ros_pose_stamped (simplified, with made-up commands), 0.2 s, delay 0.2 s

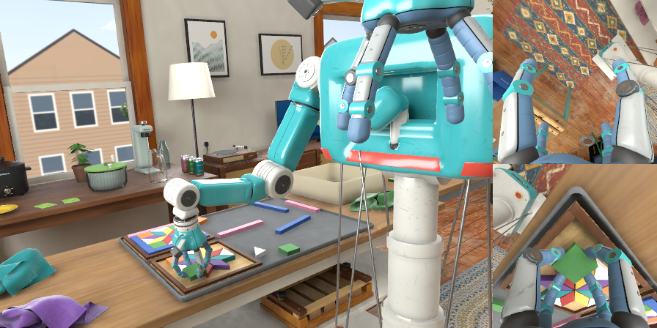R 386 -368 44, -12 -12 -99, -3 -99 12, 43, tips 0 -28 123, 28 0 123, 0 28 123, -28 0 123. L 497 292 448, 1 1 -100, -1 -100 -1, 126, tips 0 73 123, 73 0 123, 0 -73 123, -73 0 123. Base. Camera 804 466 479, -58 -79 -18, -80 60 -7
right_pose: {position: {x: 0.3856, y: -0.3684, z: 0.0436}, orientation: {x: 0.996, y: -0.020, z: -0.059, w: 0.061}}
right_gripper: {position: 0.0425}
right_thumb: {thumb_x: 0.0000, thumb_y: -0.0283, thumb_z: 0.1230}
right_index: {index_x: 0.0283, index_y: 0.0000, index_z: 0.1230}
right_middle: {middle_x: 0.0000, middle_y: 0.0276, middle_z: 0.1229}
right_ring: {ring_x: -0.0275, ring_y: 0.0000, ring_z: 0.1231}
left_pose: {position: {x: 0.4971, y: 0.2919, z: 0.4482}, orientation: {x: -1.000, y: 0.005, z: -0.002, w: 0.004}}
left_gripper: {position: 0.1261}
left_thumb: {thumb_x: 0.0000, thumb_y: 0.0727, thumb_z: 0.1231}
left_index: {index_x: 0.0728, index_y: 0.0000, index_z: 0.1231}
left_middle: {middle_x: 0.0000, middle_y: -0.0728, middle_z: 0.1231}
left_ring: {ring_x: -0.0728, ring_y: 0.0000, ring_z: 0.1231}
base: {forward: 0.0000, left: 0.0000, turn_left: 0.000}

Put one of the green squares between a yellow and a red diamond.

right_pose: {position: {x: 0.3826, y: -0.3712, z: 0.0397}, orientation: {x: 0.996, y: -0.020, z: -0.059, w: 0.061}}
right_gripper: {position: 0.0278}
right_thumb: {thumb_x: 0.0000, thumb_y: -0.0202, thumb_z: 0.1203}
right_index: {index_x: 0.0151, index_y: 0.0000, index_z: 0.1185}
right_middle: {middle_x: 0.0000, middle_y: 0.0148, middle_z: 0.1185}
right_ring: {ring_x: -0.0138, ring_y: 0.0000, ring_z: 0.1185}
left_pose: {position: {x: 0.4974, y: 0.2916, z: 0.4481}, orientation: {x: -1.000, y: 0.005, z: -0.003, w: 0.004}}
